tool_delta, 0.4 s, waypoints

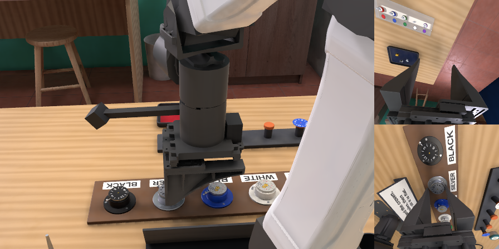R -27 365 396, -1 100 0, -8 0 100, 38. L -532 281 446, 0 100 3, -98 0 -19, 75. Camera 1194, 0 54 84, 100 1 0

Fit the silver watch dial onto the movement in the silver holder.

R500500480501500500531 L500500500
